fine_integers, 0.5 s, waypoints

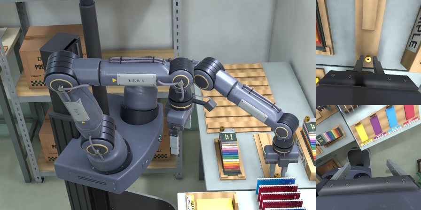R 358 -227 313, 0 0 -100, 0 -100 0, 110. L 644 10 13, 0 0 -100, 94 34 0, 28. Base. Camera 651 -1148 1170, -29 74 -61, 94 34 -4
35815,-22698,31309,-31413,1,34,11000,64359,1032,1252,-18037,-25716,-42,2789,0,0,0

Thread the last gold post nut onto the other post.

35807,-22695,31311,-31422,1,42,11000,64376,1029,744,-18047,-25719,-46,889,4,1,0
